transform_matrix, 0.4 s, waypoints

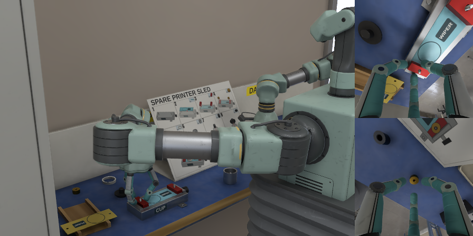R 429 -298 45, 0 0 -100, 12 -99 0, 38, tips 0 -27 147, 23 14 147, -23 14 147. L 478 283 48, -3 3 -100, -58 -81 0, 32, tips 0 25 146, 20 -12 146, -21 -11 146. Base. Camera -401 982 672, 67 -67 -32, -70 -71 -1
right matrix: 0.993 0.119 -0.004 0.429 0.119 -0.993 -0.001 -0.298 -0.004 0.000 -1.000 0.045; gripper: 0.038; thumb: 0.000 -0.027 0.147; index: 0.023 0.014 0.147; middle: -0.023 0.014 0.147
left matrix: 0.811 -0.584 -0.034 0.478 -0.583 -0.812 0.026 0.283 -0.043 -0.002 -0.999 0.048; gripper: 0.032; thumb: 0.000 0.025 0.146; index: 0.020 -0.012 0.146; middle: -0.021 -0.011 0.146
base: 0.000 0.000 0.000

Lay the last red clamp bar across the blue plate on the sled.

right matrix: 0.993 0.119 -0.004 0.430 0.119 -0.993 0.001 -0.298 -0.004 -0.001 -1.000 0.031; index: 0.024 0.014 0.147
left matrix: 0.845 -0.533 -0.037 0.479 -0.532 -0.846 0.025 0.286 -0.044 -0.001 -0.999 0.069; gripper: 0.039; thumb: 0.000 0.027 0.146; index: 0.023 -0.013 0.147; middle: -0.025 -0.015 0.147
